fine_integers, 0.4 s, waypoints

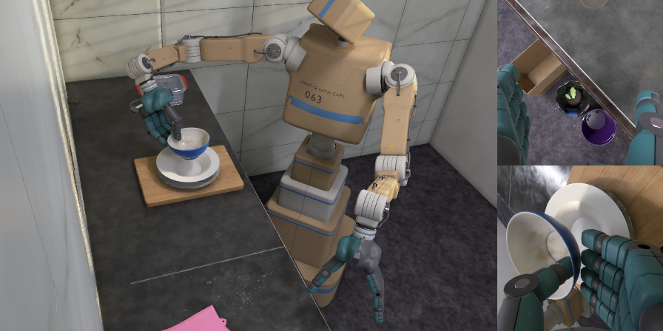R 480 -450 974, 14 59 -79, -17 -78 -61, 3, tips 0 -17 180, 43 12 183, 14 12 183, -14 12 184, -43 12 183. L 813 306 919, 50 7 -86, 6 -100 -5, 156, tips 0 97 180, 43 -93 183, 14 -93 183, -14 -93 183, -43 -93 183. Camera 1666 303 2018, -72 -27 -64, -42 91 8
48031,-44988,97419,-24771,2765,-1042,324,0,-1697,18005,4273,1206,18348,1424,1211,18350,-1424,1212,18350,-4273,1200,18346,81324,30598,91870,-29725,-626,-8006,15640,0,9661,18023,4273,-9335,18344,1425,-9335,18344,-1424,-9335,18345,-4273,-9335,18345

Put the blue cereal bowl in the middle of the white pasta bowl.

48039,-45080,95992,-25228,2785,-908,0,0,442,17036,4273,335,17990,1424,379,18007,-1424,379,18007,-4273,333,17989,81388,30593,91821,-29718,-626,-8002,15640,0,9661,18023,4273,-9339,18342,1425,-9339,18342,-1424,-9339,18342,-4273,-9339,18342
